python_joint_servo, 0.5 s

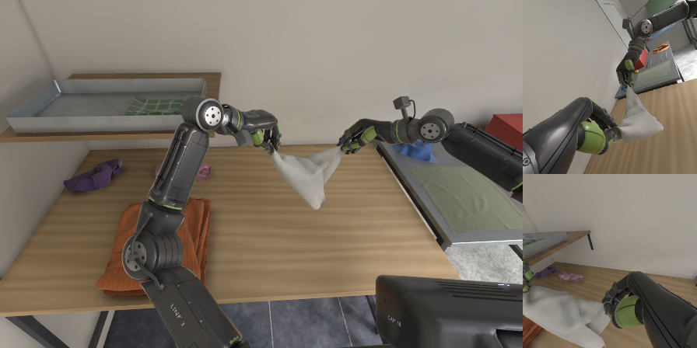R joints 124 35 -102 79 118 -47 55, 581 -46 334, -2 71 -71, 100 7 3, 0, tips 15 47 121, 23 56 125, 4 54 124, -12 51 122, -27 53 109. L joints 104 41 -55 74 106 -79 -14, 545 164 365, 20 -30 -93, -53 77 -36, 0, tips 16 -44 122, 22 -58 126, 4 -55 125, -13 -50 122, -28 -52 109. Torso joints 274. Base. Camera -46 231 777, 76 -6 -65, -6 -100 1
right.servo_j([2.172, 0.616, -1.776, 1.386, 2.062, -0.812, 0.954])
right.gripper.move(0.000)
right.move_thumb(0.015, 0.047, 0.121)
right.move_index(0.023, 0.056, 0.125)
right.move_middle(0.004, 0.054, 0.124)
right.move_ring(-0.012, 0.051, 0.122)
right.move_little(-0.027, 0.053, 0.109)
left.servo_j([1.809, 0.715, -0.957, 1.285, 1.848, -1.380, -0.250])
left.gripper.move(0.000)
left.move_thumb(0.016, -0.044, 0.122)
left.move_index(0.022, -0.058, 0.126)
left.move_middle(0.004, -0.055, 0.125)
left.move_ring(-0.013, -0.050, 0.122)
left.move_little(-0.028, -0.052, 0.109)
torso.move(0.274)
base.move(0.000, 0.000, 0.000)

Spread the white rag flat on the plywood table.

right.servo_j([2.272, 0.548, -1.793, 1.286, 2.033, -0.977, 0.901])
right.move_thumb(0.019, 0.066, 0.111)
right.move_index(0.020, 0.041, 0.119)
right.move_middle(0.005, 0.049, 0.121)
left.servo_j([1.790, 0.767, -0.974, 1.360, 1.807, -1.357, -0.183])
left.move_thumb(0.019, -0.068, 0.110)
left.move_index(0.020, -0.039, 0.118)
left.move_middle(0.005, -0.048, 0.122)
left.move_little(-0.028, -0.051, 0.109)
